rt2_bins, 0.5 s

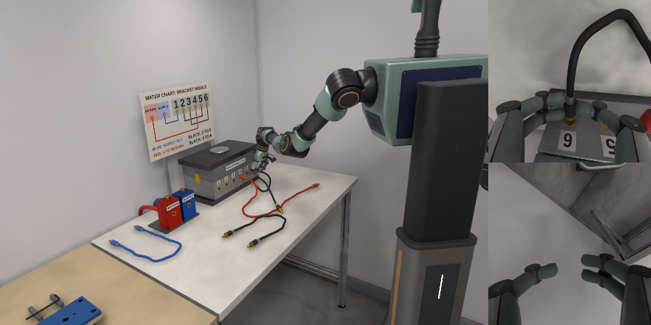R 383 -258 144, 37 -3 -93, 1 100 -3, 30, tips 0 -24 129, 12 23 130, -12 23 131. L 636 480 64, 30 18 -94, -73 67 -10, 12, tips 0 16 129, 12 -12 131, -12 -13 130. Base. Camera -954 599 689, 94 -3 -34, -5 -100 -6

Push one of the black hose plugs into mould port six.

0 128 127 128 128 128 128 193 128 128 128 128 128 128 128 128 128 136 137 128 128 128 128 255 128 128 128 128 128 128 128 128 128 128 128 128
